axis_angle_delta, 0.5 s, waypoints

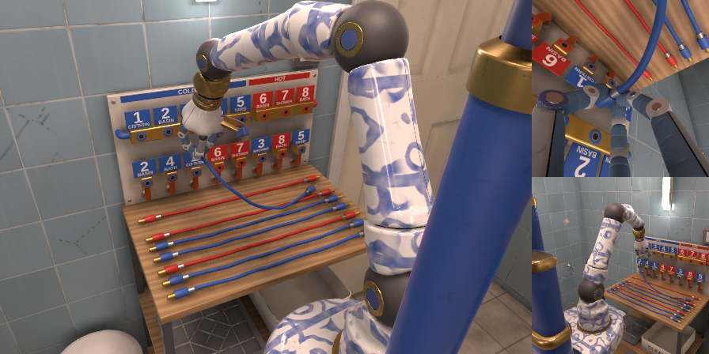R 609 76 200, 34 7 -94, -20 98 0, 7, tips 0 -25 145, 2 1 146, -7 1 148. Base. Camera -172 389 675, 70 -46 -54, -52 -85 4

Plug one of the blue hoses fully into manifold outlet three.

position: 2.2 -2.3 1.5; rotation: 0.00 0.00 -1.00 3.5; gripper: 3.1; thumb: 0.0 2.4 -1.1; index: -3.0 -1.6 -2.7; middle: 3.5 -1.7 -3.1
base: 0.0 0.0 0.0
